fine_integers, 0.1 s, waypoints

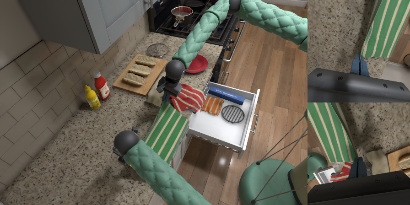R 850 -167 569, 24 0 -97, 88 -43 22, 2. L 998 174 567, 18 -14 -97, -89 41 -22, 2. Base. Camera 796 518 1366, 11 -64 -76, -99 -7 -8
85036,-16683,56932,25310,16038,3105,189,99762,17379,56682,-16348,25730,-3286,191,0,0,0

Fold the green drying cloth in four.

88241,-17970,55432,25016,15768,3344,0,102980,16031,55213,-16227,25493,-3777,88,26,-14,6
